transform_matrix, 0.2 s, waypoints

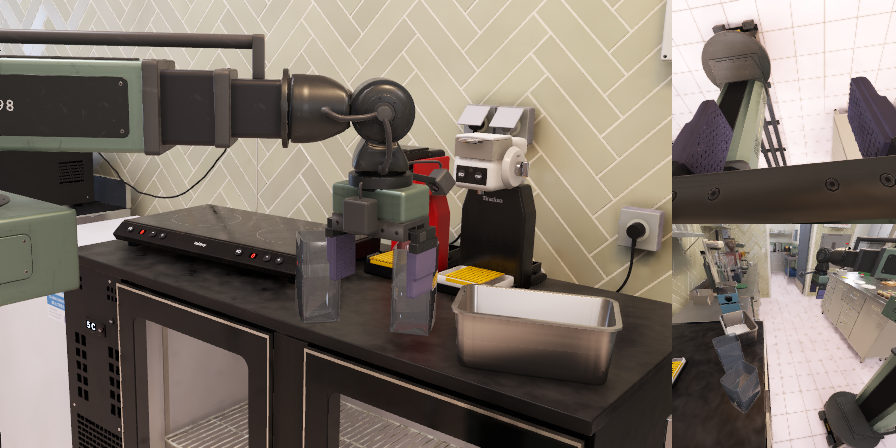R 378 -365 249, 4 0 -100, 4 -100 0, 94. Base. Camera -278 -850 478, 75 63 -21, 65 -76 2
matrix: 0.999 0.036 0.038 0.378 0.036 -0.999 -0.003 -0.365 0.038 0.005 -0.999 0.249; gripper: 0.094
base: 0.000 0.000 0.000

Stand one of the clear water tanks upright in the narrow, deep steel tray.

matrix: 0.994 0.071 0.085 0.424 0.071 -0.997 0.005 -0.339 0.085 0.001 -0.996 0.250
